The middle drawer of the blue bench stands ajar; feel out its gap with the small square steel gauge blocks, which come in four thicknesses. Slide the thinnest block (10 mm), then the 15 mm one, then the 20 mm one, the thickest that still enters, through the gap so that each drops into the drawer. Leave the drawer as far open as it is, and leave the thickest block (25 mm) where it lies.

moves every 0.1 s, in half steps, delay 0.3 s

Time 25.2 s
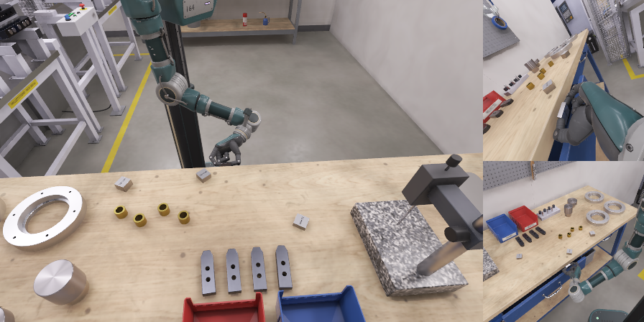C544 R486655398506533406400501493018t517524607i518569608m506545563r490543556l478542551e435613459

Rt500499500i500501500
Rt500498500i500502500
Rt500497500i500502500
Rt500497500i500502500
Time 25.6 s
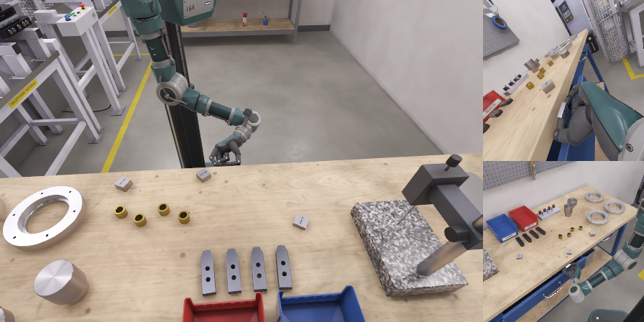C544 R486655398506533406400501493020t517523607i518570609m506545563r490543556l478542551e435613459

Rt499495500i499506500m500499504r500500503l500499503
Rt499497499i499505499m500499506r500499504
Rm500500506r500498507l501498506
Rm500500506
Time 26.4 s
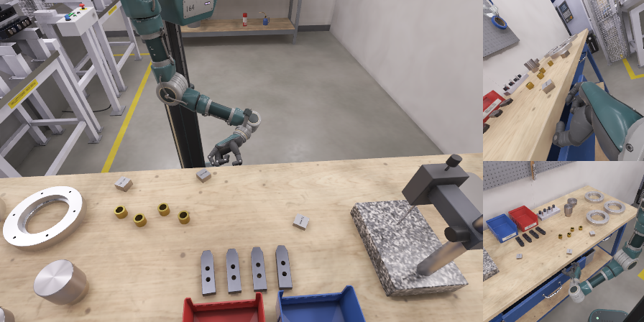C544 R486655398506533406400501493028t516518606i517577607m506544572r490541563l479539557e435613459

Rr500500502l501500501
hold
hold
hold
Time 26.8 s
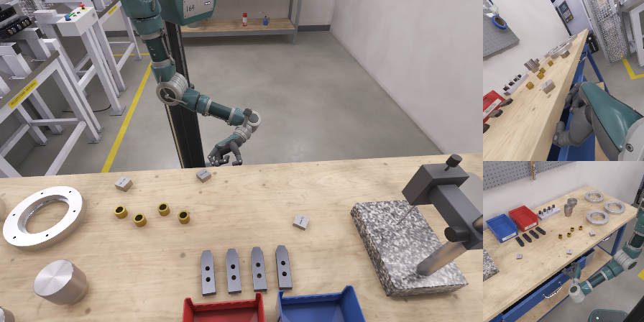C544 R486655398506533406400501493028t516518606i517577607m506544574r490541565l479539559e435613459

R500490503504494502500
R499480506508486507500
R496472508512478513500
R495466506516474515500e442502486
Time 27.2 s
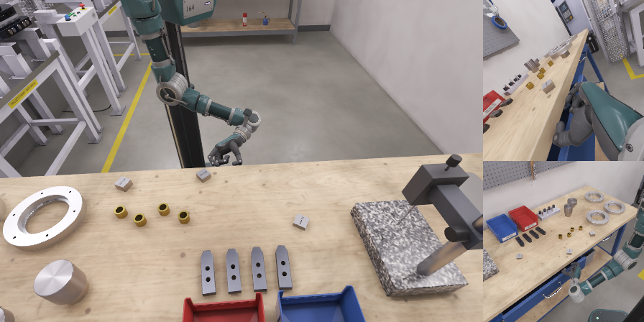C544 R486654398508534406400500492028t516518606i517577607m506544574r490541566l479539559e434613459

R496462508518472517500
R498462507518470517500
R498460507516470518500
R498460507516470518500
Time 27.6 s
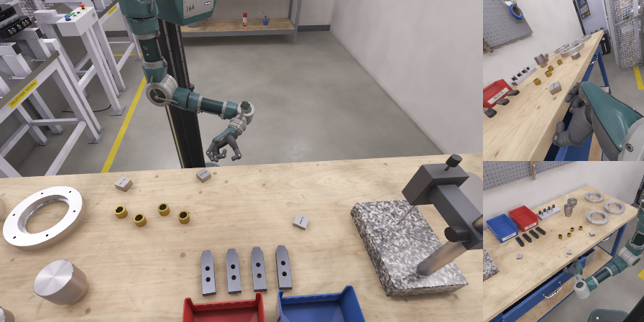C544 R486648399520546414404492474028t516518606i517577607m506544574r490541566l479539559e422613457

R498462507516470515500
R498462507516470515500e456492498
R499462506516470518500e463494510
R503464500514472519500e471494514
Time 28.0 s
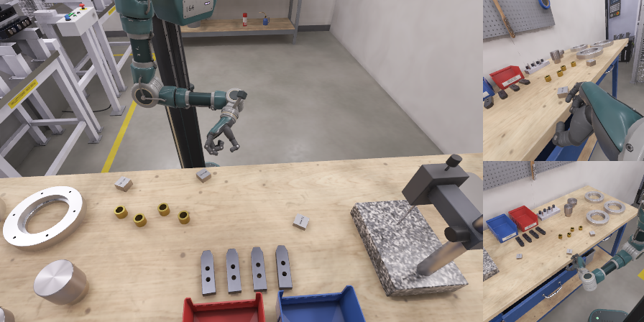C544 R486640401532560427414486451028t516518606i517577607m506544574r490541566l479539559e411612454

R510468493513472520500e482496496
R518474481510472523500
R529482469506472525500
R537490460502474526500
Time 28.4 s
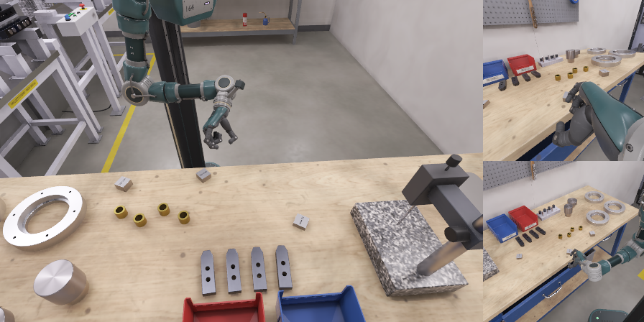C544 R487633401537573442429482432028t516518606i517577607m506544574r490541566l479539559e405611455

R542494456500474527500
R547496455500474527500
R545496454499474528500
R544496452499474528500
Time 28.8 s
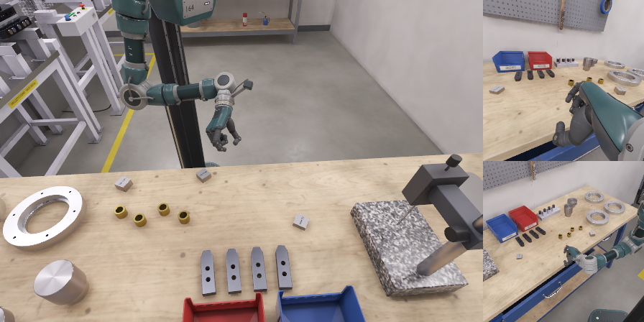C544 R494631393533581451448472419028t516518606i517577607m506544574r490541566l479539559e409611445

R543496453500474527500e527484440
R544496455500472527500
R545496454500472527500
R547496455502474526500
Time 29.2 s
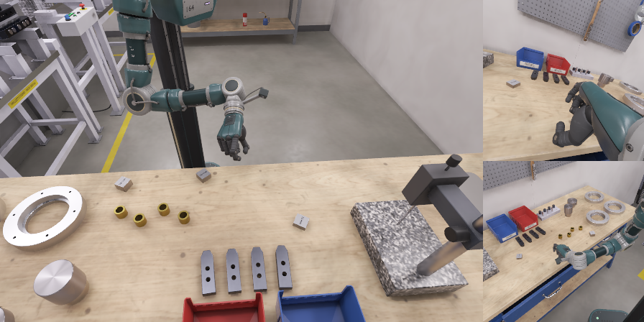C544 R503631382524587457472463411028t516518606i517577607m506544574r490541566l479539559e416609433

R547494455503474528500
R544496455501474529500
R543496453500474527500e539484471
R545496454502474526500e544492489
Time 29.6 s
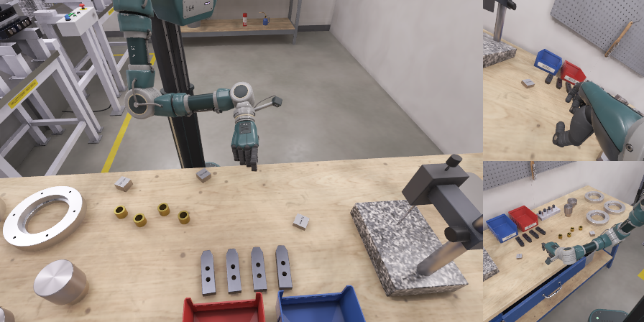C544 R513630372514591462498462408028t516518606i517577607m506544574r490541566l479539559e423605423

R547494455502472526500e552496499
R547494455502472526500e556494501
R544496455502474526500e559490499
R544496455502474526500e563486498
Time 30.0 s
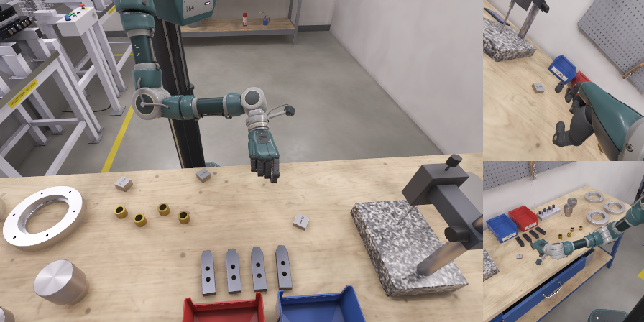C544 R522630362502594465524465409028t516518606i517577607m506544574r490541566l479539559e433602419

R544496455503474528500e563480491
R545498457503474528500e561466475
R545498457502474526500e557456465
R542500456500474527500e558456474
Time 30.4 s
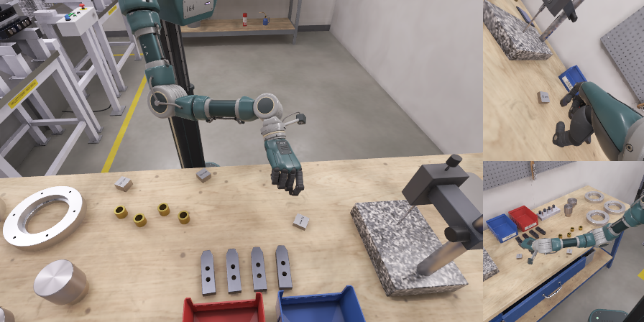C544 R531629351489593466547475416028t516518606i517577607m506544574r490541566l479539559e446599418

R537506465499472526500e557466490
R530514477498470524500e546474498
R519524488494470522500e527484500
R508534497488470521500e510494500
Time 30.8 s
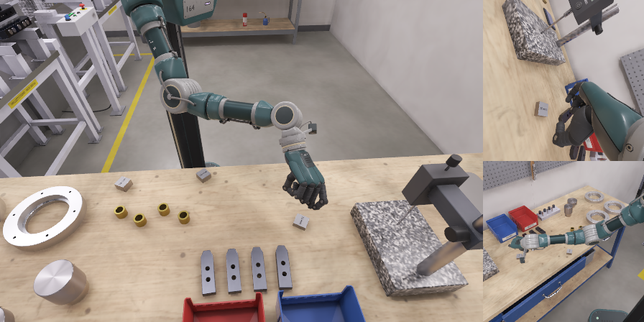C544 R540630342477590464567488427028t516518606i517577607m506544574r490541566l479539559e458591413

R501538502487470520500
R499540506488472517500
R502534506490480513500
R502524506492486509500
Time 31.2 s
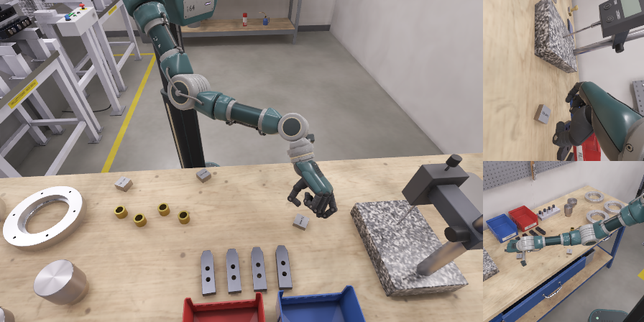C544 R542637339472583452583496444028t516518606i517577607m506544574r490541566l479539559e461589413

R502510506
R498504504498498501500
hold
hold
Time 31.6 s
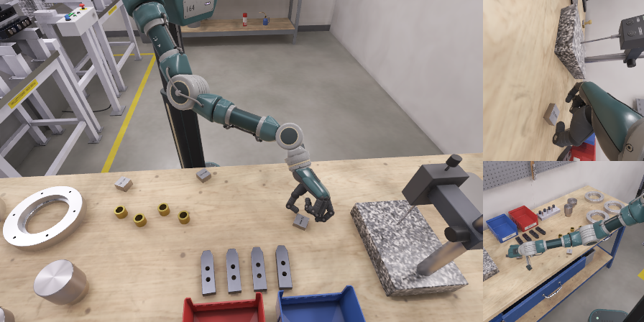C544 R543642340472578445589499454028t516518606i517577607m506544574r490541566l479539559e461589413

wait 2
R494506505501502502500
R488514507
R489518506503500500500
R495516504
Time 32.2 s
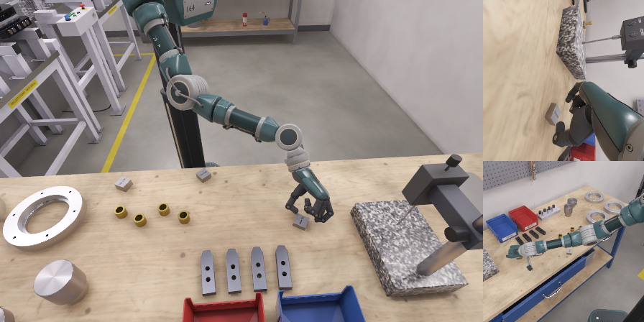C544 R542643340472578445589500454028t516518606i517577607m506544574r490541566l479539559e461589413

R497516502
R498514504501498502500
hold
hold
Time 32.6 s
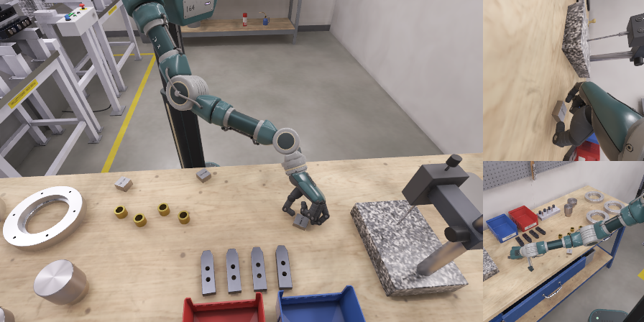C544 R541647340471579446589500454028t516518606i517577607m506544574r490541566l479539559e460590414

R500498503
Rt501505500i500495500
hold
Ri500495500
Ri500495500
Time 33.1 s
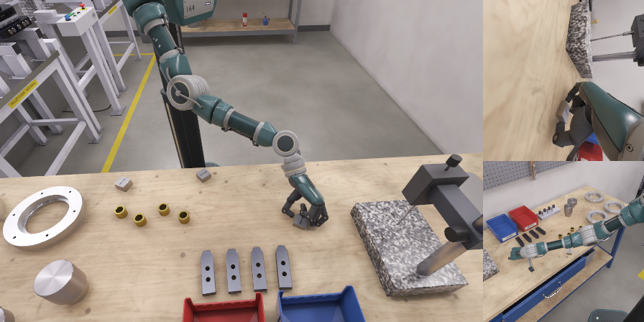C544 R541648340471579446589501455026t516518606i517575607m506544574r490541566l479539559e461590414

Rt500501500i501495500
Rt500499500i500501500
Rt500503499i501495498m500500499r500500499l500500499
Rt501510497i502489495m500500497r500500497l500500497
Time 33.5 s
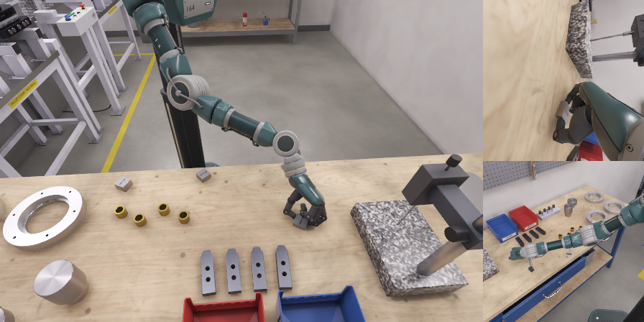C544 R541648340471579446589501455020t517522606i517570608m506544574r490541566l479539559e461590414

Rt501515495i503484493
Rm500500497r500500497l501500497
Rt502517494i503483493m500500497r500500497
Rt501517494m500500497l501501498
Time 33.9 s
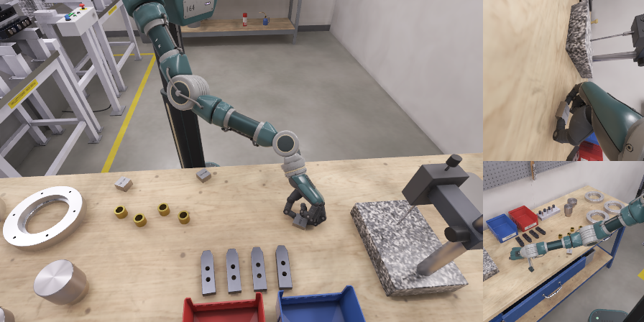C544 R541648340471579446589501455018t517523606i518568607m506544571r490541564l479539557e461590414

Rm500500497r500500497l500500498
Ri502483492m500500497l500500498
Rt501517493m500500497r500501497l500500498
R500494503500504497500
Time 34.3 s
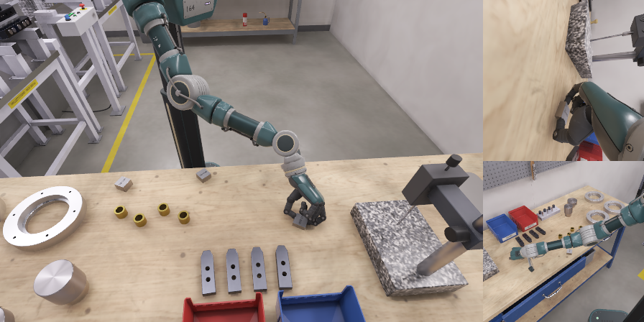C544 R541648340471579446589501454018t517523607i518568608m506544568r490541561l479540554e461590414

R498482501504512492500m500501497r500501498l500501498
R500468500508520487500
R500456500510526483500r499501498l500501499
R500450503510528480500
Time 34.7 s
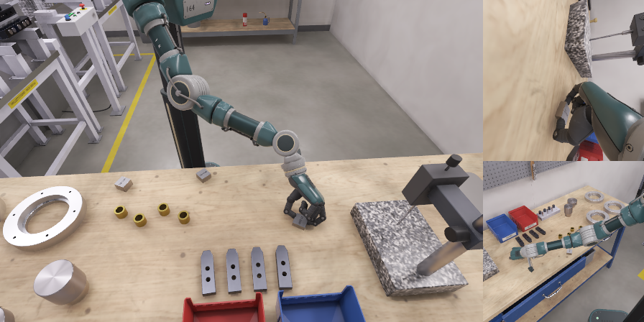C544 R541647340471581448587500451018t517523607i517568608m506544564r490541558l479540552e461590414

R498450501510530480500
R495454504510530480500
R493456508509530478500
R484466519507530475500e486514508
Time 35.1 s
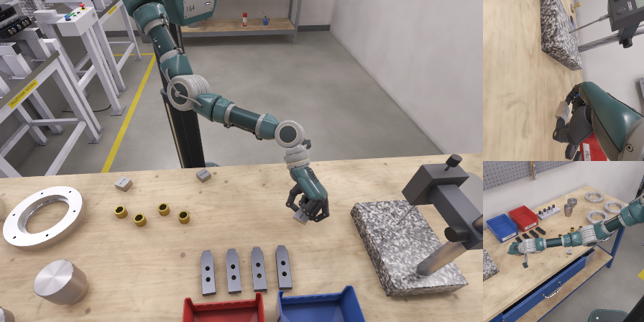C544 R541638340474588461575493434018t518523607i517568608m506545563r490542556l478541551e461590414

R474474529504528475500
R464484539499528476500
R457492547498528474500
R455498553497526472500
